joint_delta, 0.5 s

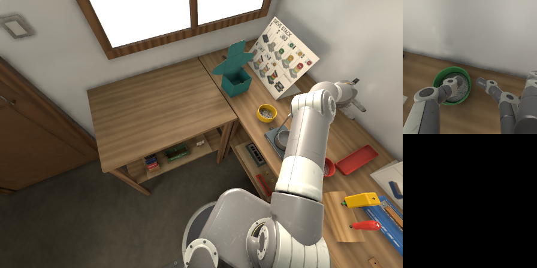R joints -14 81 -46 55 62 20 70, 956 -145 84, 66 -27 -70, -39 -92 -2, 28, tips 0 -27 176, 30 123 158, 0 25 178, -30 121 160. Torso joints 844. Base. Camera -4 190 875, 41 24 -88, 51 -86 0

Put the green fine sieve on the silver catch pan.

R500533468467487516545491t500505500i500501499m500495500r500503497 B500500500
